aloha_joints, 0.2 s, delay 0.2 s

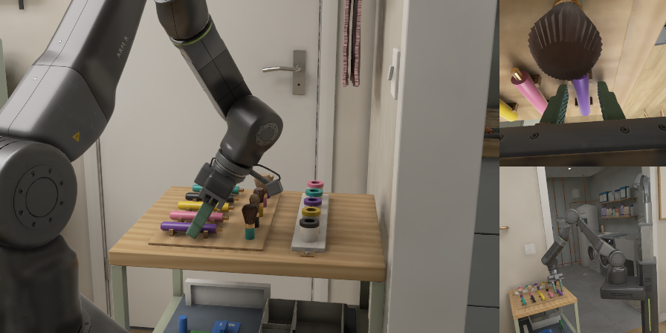R joints -20 48 88 32 60 -132, 452 189 25, -33 36 -87, -74 -67 0, 38. Torso joints 436. Base. Camera -149 -686 416, 62 74 -25, 77 -64 0
[-0.343, 0.843, 1.542, 0.554, 1.041, -2.312, 0.35, 0.436, 0.000, 0.000, 0.000]

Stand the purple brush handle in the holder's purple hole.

[-0.345, 0.842, 1.542, 0.554, 1.042, -2.310, 0.00, 0.436, 0.000, 0.000, 0.000]
